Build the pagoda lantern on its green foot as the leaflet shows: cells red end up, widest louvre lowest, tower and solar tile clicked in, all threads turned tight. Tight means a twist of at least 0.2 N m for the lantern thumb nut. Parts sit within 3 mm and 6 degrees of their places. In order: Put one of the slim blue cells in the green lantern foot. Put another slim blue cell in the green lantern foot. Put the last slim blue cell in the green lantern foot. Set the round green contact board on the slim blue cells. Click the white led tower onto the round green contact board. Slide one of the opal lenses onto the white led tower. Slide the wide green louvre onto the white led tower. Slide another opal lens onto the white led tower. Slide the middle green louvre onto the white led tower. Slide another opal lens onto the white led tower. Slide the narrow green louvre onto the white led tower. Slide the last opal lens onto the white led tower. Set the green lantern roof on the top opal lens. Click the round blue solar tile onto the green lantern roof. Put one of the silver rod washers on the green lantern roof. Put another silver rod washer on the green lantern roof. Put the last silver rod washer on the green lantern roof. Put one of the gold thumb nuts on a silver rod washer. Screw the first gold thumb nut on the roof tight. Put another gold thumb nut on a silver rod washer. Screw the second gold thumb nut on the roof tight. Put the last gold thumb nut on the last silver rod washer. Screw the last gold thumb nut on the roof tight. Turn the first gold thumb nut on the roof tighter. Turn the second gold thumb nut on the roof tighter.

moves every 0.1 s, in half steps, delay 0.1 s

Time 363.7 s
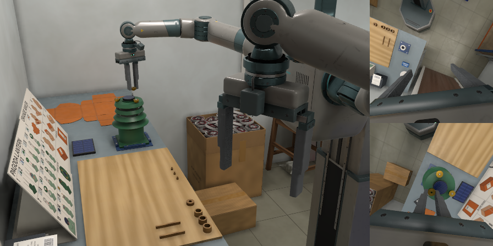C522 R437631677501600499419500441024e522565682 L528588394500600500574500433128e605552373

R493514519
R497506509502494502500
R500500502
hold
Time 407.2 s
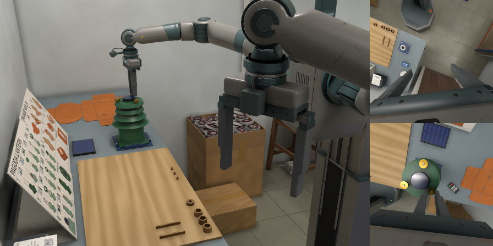C522 R437640682500600500460500592023e522566683 L528588394500600500574500433128e605552373

R500498502500420500505
R498496502500386500500e493494493
R499496504500372500500
R498496502500368500500
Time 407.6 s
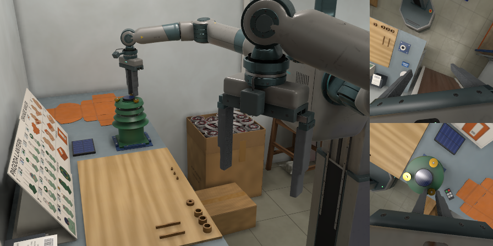C522 R436640682500600500427500568028e522567683 L528588394500600500574500433128e605552373

R498498502500374500500
R500498500500408500500
R500498500500454500472
R504498499500520500500
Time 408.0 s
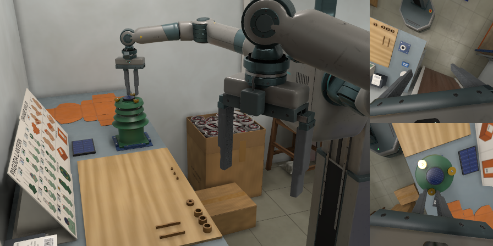C522 R436640682500600500400500510025e521567682 L528588394500600500574500433128e605552373

R506498499500574500500
R506498499500612500500e500492498
R508498497500628500500
R508498497500632502500
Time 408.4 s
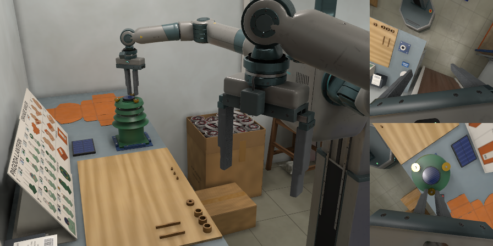C522 R436640682500600500416500555023e521566682 L528588394500600500574500433128e605552373

R505496495500626502500
R506496497500594500500
R504496497500554500500
hold
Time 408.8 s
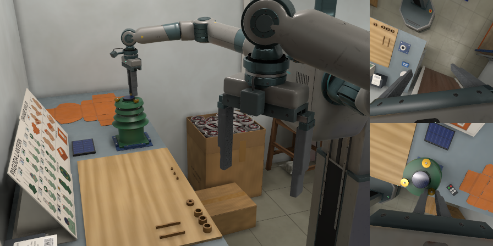C522 R437640682500600500458500591024e522566683 L528588394500600500574500433128e605552373

hold
hold
hold
R502498500500500500510
R502498500500500500506
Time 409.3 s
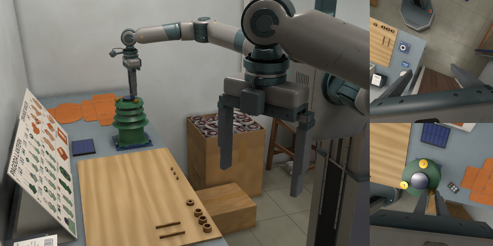C522 R437640682500600500461500592033e522566683 L528588394500600500574500433128e605552373

hold
hold
R504490499
R504478499
R505468491500502500500
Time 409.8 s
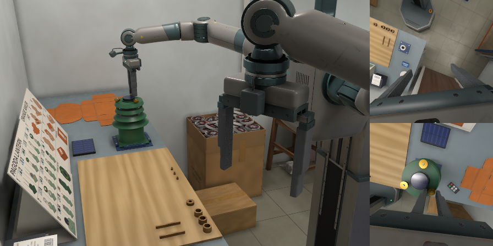C522 R437640682500600500461500592029e522566683 L528588394500600500574500433128e605552373

R509468478500508500500
R515474455500514500500
R525486429500524500500
R532492412500530500500
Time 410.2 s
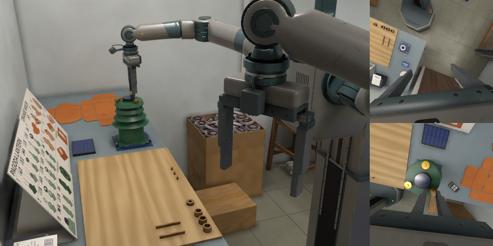C522 R437635679500600500464500593029e523565683 L528588394500600500574500433128e605552373

R533496403500532500500
R529502414500528500500
R522510436500520500500e498498498
R516520461498512500500e498496498
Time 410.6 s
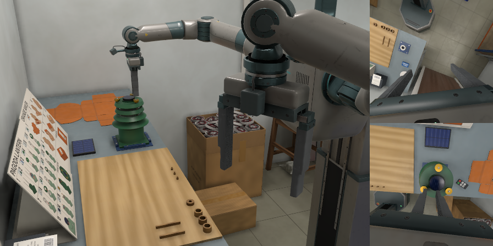C522 R442635663500600501481499598029e525566685 L528588394500600500574500433128e605552373

R509526480498506500500
R505524493
R504516497
hold
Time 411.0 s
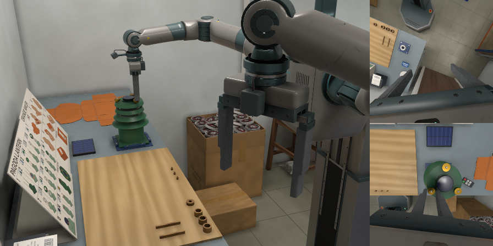C522 R443639660500600500485500599029e525566685 L528588394500600500574500433128e605552373

hold
hold
hold
R502498498500542500471
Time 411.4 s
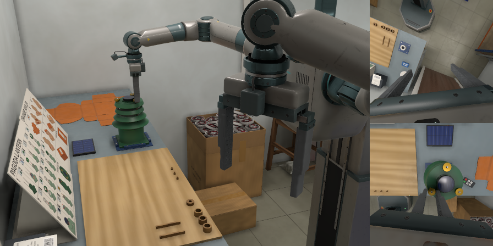C522 R444640660500600500485500599029e525566685 L528588394500600500574500433128e605552373

R502498498500582500500
R501498496500616500500
R501498496500628500500
R499498494500632500500
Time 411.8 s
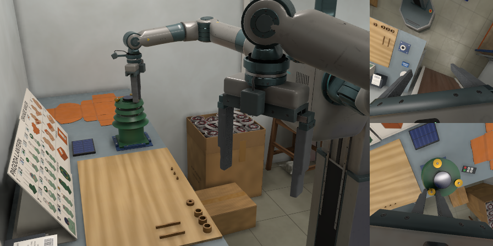C522 R443640659500600500536500593023e525566685 L528588394500600500574500433128e605552373

R499498494500632500500e491492493
R497498496500634500500
R497498496500634500500
R497498496500634500500
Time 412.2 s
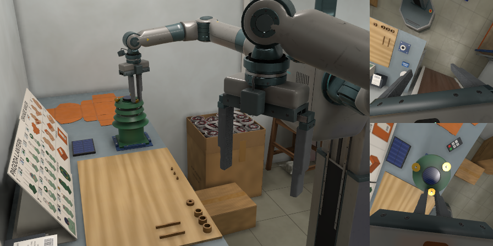C522 R443640659500600500589500546023e524565684 L528588394500600500574500433128e605552373

R498498498500628500500
R498498498500594500500
R500498500500548500510
R502498500500482500506e493492495
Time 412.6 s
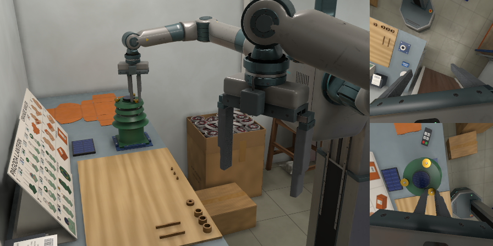C522 R442640658500600500600500494025e524566684 L528588394500600500574500433128e605552373

R506498499500426500500
R508496501500388500500
R509496503500370500500
R507498505500366500500
